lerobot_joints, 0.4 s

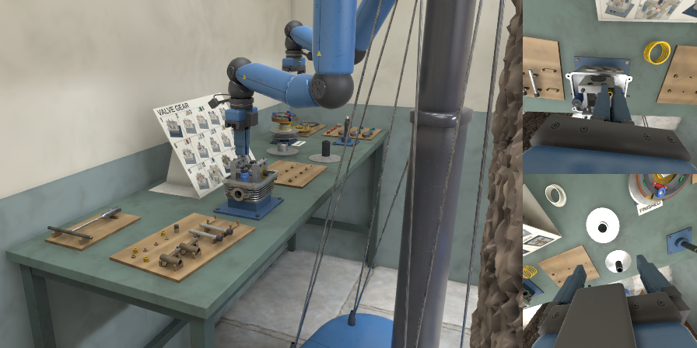R joints 20 28 81 0 -108 -20, 563 -393 265, 0 0 -100, 0 -100 0, 94. L joints -11 -9 108 0 -100 -165, 377 158 158, 0 0 -100, 6 -100 0, 9. Torso joints 845. Base. Camera -435 1143 484, 57 -76 -30, -80 -60 0
{"right_j1.pos": 20.2, "right_j2.pos": 27.6, "right_j3.pos": 80.5, "right_j4.pos": 0.0, "right_j5.pos": -108.1, "right_j6.pos": -20.3, "right_grip.pos": 100, "left_j1.pos": -11.1, "left_j2.pos": -8.6, "left_j3.pos": 108.3, "left_j4.pos": -0.1, "left_j5.pos": -99.5, "left_j6.pos": -165.3, "left_grip.pos": 9, "t1.pos": 845.0, "forward.pos": 0.0, "left.pos": 0.0, "turn_left.pos": 0.0}

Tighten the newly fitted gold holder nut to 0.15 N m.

{"right_j1.pos": 20.2, "right_j2.pos": 27.6, "right_j3.pos": 80.5, "right_j4.pos": 0.0, "right_j5.pos": -108.1, "right_j6.pos": -20.2, "right_grip.pos": 100, "left_j1.pos": -11.1, "left_j2.pos": -8.7, "left_j3.pos": 108.2, "left_j4.pos": 0.0, "left_j5.pos": -99.5, "left_j6.pos": -165.0, "left_grip.pos": 25, "t1.pos": 845.0, "forward.pos": 0.0, "left.pos": -0.2, "turn_left.pos": 0.0}
